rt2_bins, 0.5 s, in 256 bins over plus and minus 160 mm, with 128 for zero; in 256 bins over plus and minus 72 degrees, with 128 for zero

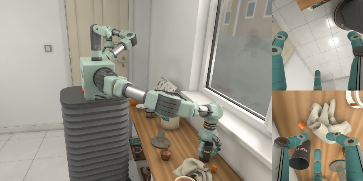R 490 -502 125, -1 0 -100, -76 65 1, 47, tips 0 -32 147, 27 16 147, -27 16 146. L 222 562 467, 0 0 -100, 0 -100 0, 142, tips 0 82 147, 71 -41 147, -71 -41 147. Base. Camera -133 -1144 740, 32 89 -32, 94 -34 2

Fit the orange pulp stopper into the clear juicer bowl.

0 157 109 93 128 127 133 169 128 128 128 128 128 128 128 128 128 128 128 128 128 128 128 0 128 128 128 128 128 128 128 128 128 128 128 128
